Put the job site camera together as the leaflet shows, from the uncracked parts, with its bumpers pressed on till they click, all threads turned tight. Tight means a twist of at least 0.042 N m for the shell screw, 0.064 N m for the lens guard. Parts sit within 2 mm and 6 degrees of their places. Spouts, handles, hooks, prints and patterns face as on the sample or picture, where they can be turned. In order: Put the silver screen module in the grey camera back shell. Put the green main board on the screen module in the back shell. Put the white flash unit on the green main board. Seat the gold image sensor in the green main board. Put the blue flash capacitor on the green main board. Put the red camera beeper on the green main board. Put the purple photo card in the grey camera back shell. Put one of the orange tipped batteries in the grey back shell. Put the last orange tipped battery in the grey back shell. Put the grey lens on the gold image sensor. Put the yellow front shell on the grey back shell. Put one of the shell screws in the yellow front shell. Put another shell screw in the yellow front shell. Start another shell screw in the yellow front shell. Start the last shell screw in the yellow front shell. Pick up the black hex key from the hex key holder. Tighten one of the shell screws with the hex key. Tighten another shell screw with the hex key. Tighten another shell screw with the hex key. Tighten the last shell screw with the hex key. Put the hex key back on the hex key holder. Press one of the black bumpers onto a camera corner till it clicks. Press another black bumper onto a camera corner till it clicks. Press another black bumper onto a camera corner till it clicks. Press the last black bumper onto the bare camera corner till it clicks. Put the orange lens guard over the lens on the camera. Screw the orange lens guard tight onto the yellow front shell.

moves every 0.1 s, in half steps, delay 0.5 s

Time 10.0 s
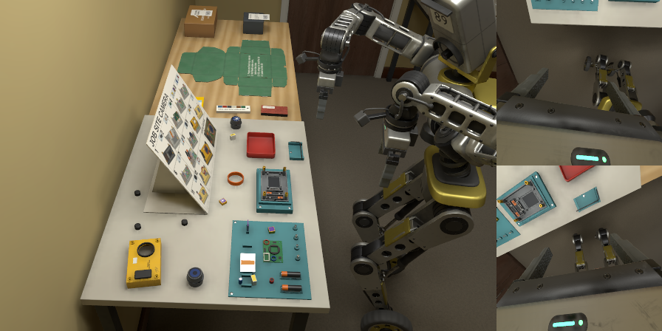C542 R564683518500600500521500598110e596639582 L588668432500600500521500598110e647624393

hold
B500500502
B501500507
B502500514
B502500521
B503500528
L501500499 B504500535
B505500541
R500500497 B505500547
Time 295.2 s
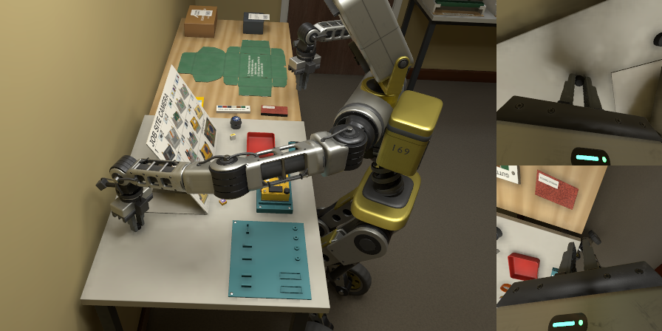C542 R559711591500600500585500552014e626660617 L431739442500600500551500586017e497666419

L600474489
L601480514
L597486538
L590492557
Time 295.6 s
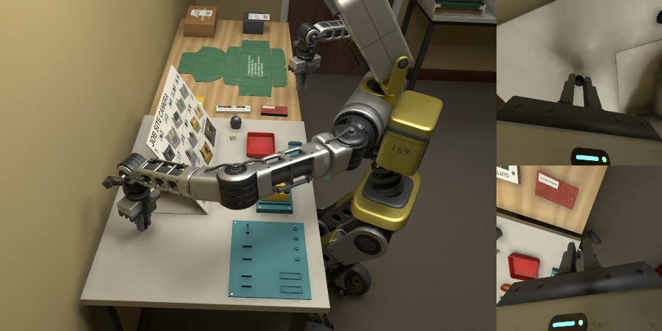C542 R559711591500600500585500552014e626660617 L439733436499600500551501586017e503662406

L584494568
L580494575
Re501500499 L576494580e479488519
L572494581
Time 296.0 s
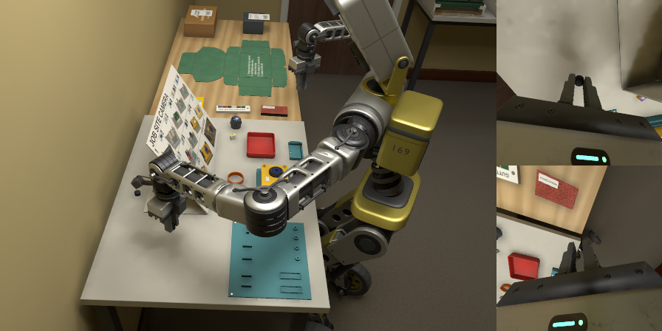C542 R559711591500600500585500552014e626660617 L460727433499600500551500586017e517662389

L569492584
L569494584500498497500
L568494583e451484556
L568494583e450480563
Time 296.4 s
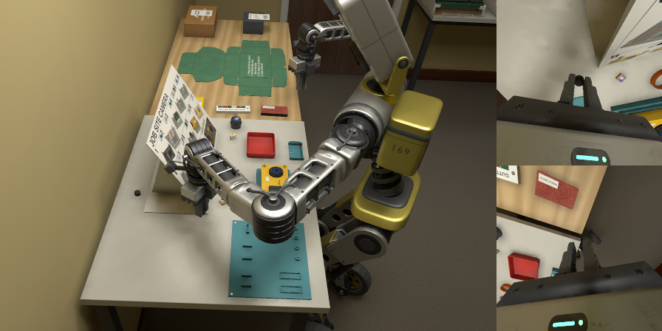C542 R559711591500600500585500552014e626660617 L479725447499600500551500586017e520662387

L569494584e449480576
L570496582
L572498581
L566498573
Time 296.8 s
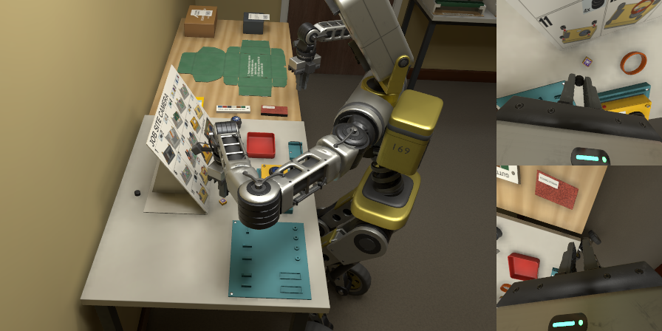C542 R559712591500600500585500552014e626660617 L495723465500600500551500586017e511660395

L553500560
L534500539
L514502517
hold
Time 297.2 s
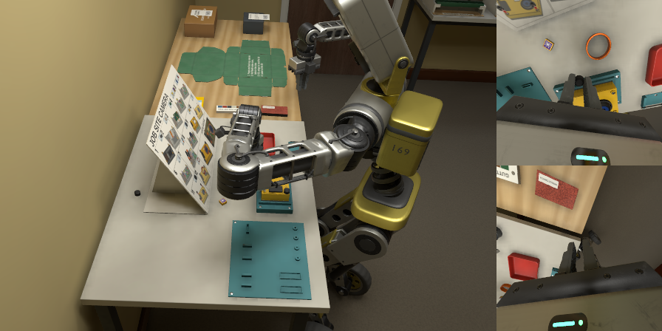C542 R559712591500600500585500552014e626661617 L510722483500600499551501586017e500656412

L499500499
hold
hold
L500504497
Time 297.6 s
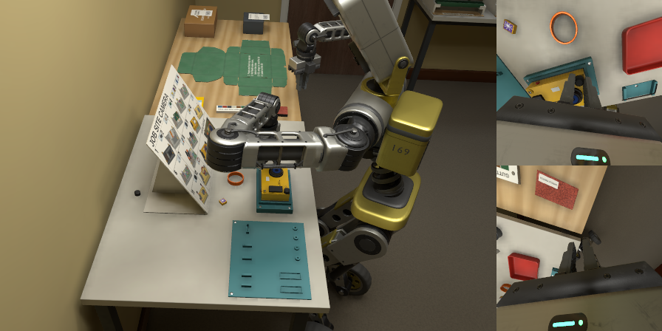C542 R559711591500600500585500552014e626660617 L522722496500600500551500586017e494655430

L501508496
L503510497
L500510500
L500508500
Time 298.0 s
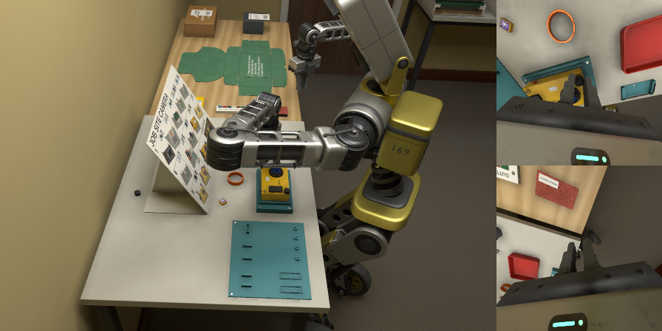C542 R559711591500600500585500552014e626661617 L522722496501600500551500586017e494655430

hold
hold
L500504500500498500510
L500504500500498500508
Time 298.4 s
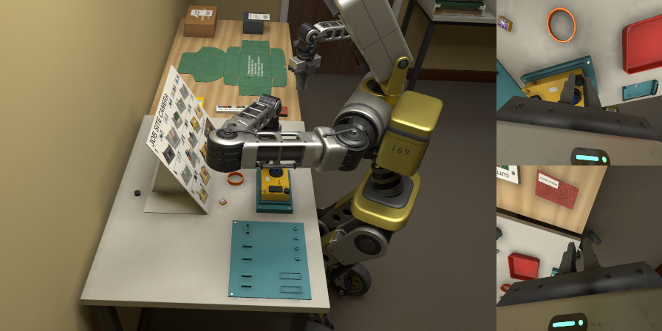C542 R559711591500600500585500552014e626661617 L522724495500600500551500586017e494656430

L500502500
hold
L500490500
L500478500
L500476500
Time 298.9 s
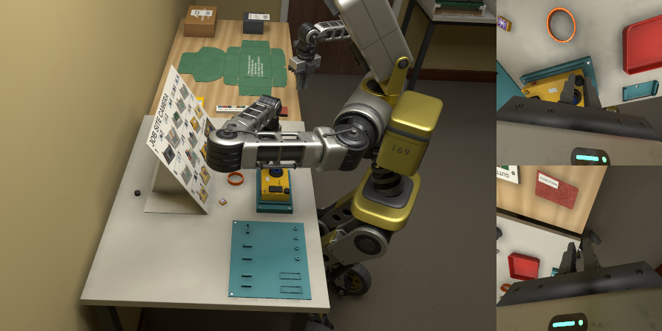C542 R559712591500600500585500552014e626661617 L522724495500600500550500587027e494656430

hold
hold
hold
L500502500500500500475
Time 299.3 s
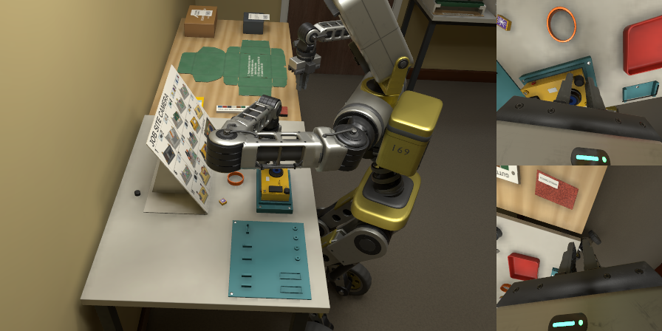C542 R559711591500600500585500552014e626661617 L522724495500600500550500587025e494656430

L500504500
L500508500
L500510500
hold
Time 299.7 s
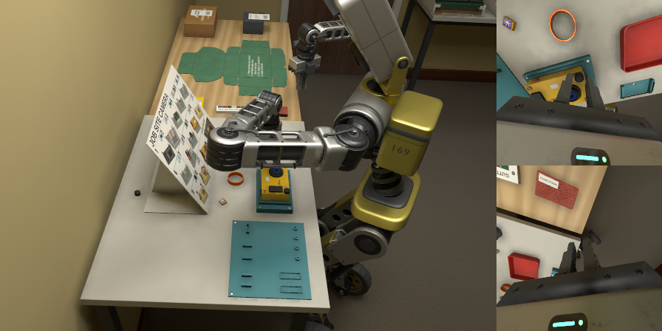C542 R559711591500600500585500552014e626661617 L522721495500600500550500587025e494654430

hold
L500514500
L500524500
L500532500e497510506
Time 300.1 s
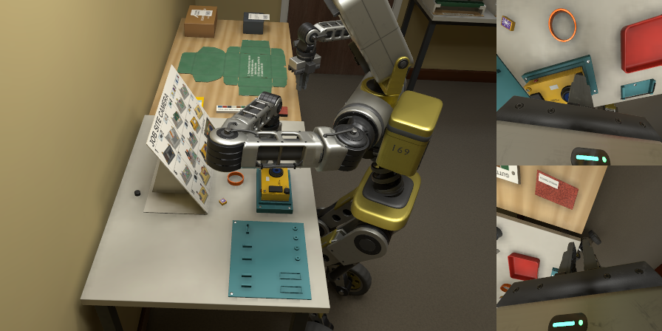C542 R559711591500600500585500552014e626661617 L522722495500600500550500587000e494655430

L500540500e497512506
L500542500
L501538499
L496502501500500500510
R496500501 L496502501500500500505
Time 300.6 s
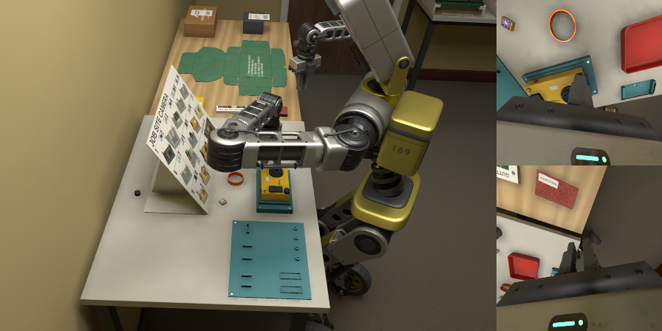C542 R559711591500600500585500552014e626660617 L522722495499600500550500587000e494655430

hold
hold
hold
L504506496500500497500
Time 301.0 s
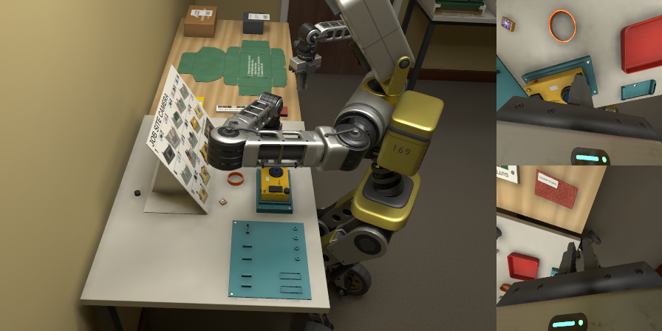C542 R559712591500600500585500552014e626660617 L522722495499600500550500587000e494654430

L506508494
hold
L506508494
L506508494497500497500
hold
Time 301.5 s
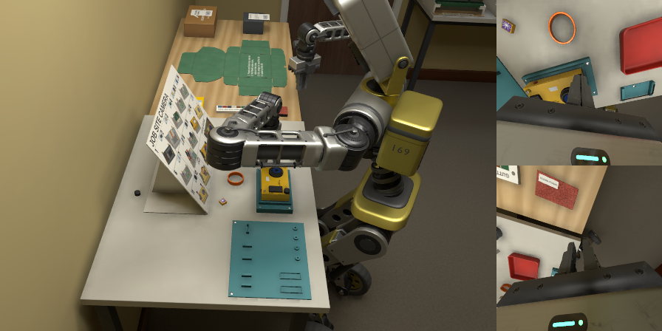C542 R559711591500600500585500552014e626660617 L522722496499600501550500587000e494654430

hold
L506500494499500499528
L506492494
L501480496
L497474494499498499500
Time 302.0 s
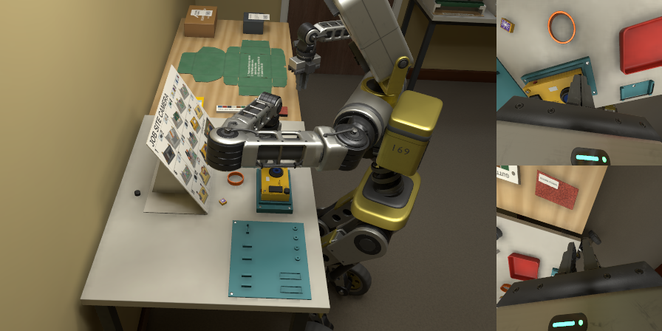C542 R559712591500600500585500552014e626660617 L522722496500600501550499587000e494654430

L477482472499484499500
L454492444500466500500
L442500424500448500500
L437508419500434497500
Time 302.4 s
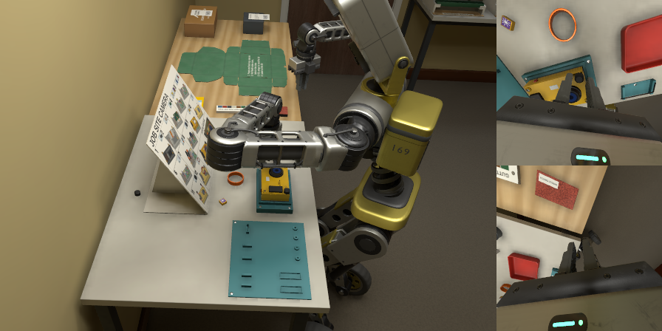C542 R559712591500600500585500552014e626661617 L522722495500600500550500587028e494654429

L435512417498428493500e552518406
L437512419500424492500e555514420
L438512420501422490500
L440512422503422486500
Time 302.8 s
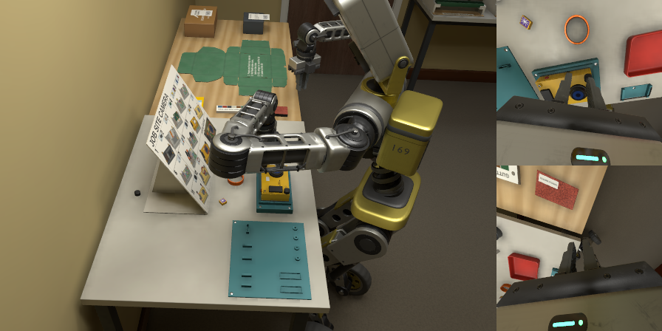C542 R559712591500600500585500552014e626660617 L517718489501600500538500592028e497654420

R500500500 L440512424508422483500
L440512427514422480500
L437512430520422480500
L431512436524420481500
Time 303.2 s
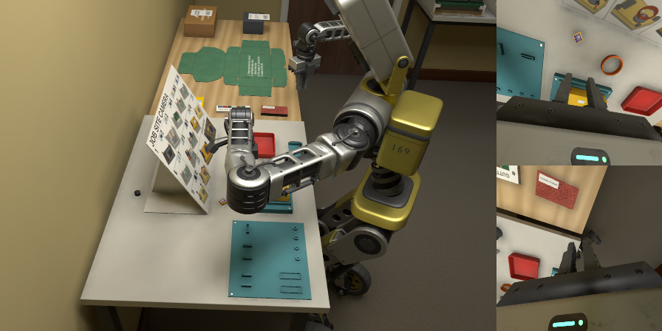C542 R559712591500600500585500552014e626660617 L503720471505600502486499599028e509657399

L419516452532422484500
L405518472538424487500
L398522501541428492500
L396522530542432497500
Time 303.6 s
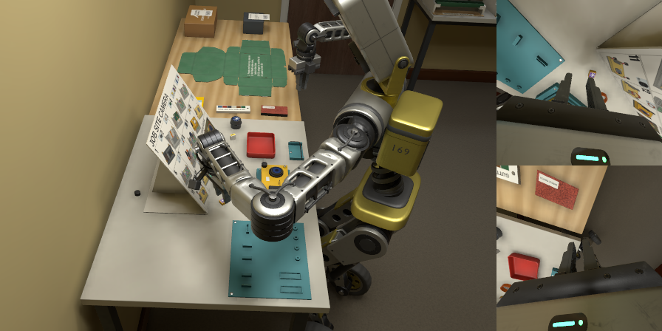C542 R559712591500600500585500552014e626660617 L490722455514598514432499574028e521662386

L396520550540442502500
L400516559531454505500e450502535
L409514565517474505500e437500553
L413510569e429504570
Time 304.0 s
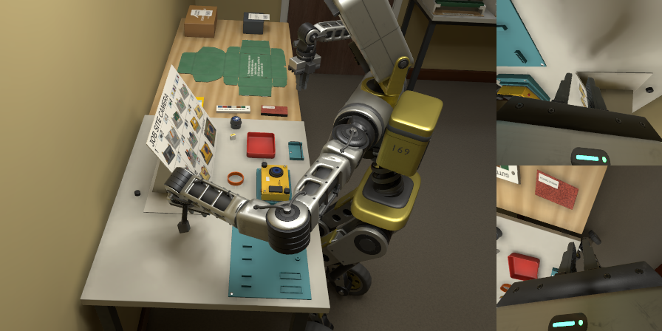C542 R559712591500600500585500552014e626660617 L473725444510589544403500523028e527664382

L418512573e426516584
L422510575e439530586
L434508565e449538581
L448508553e466534570
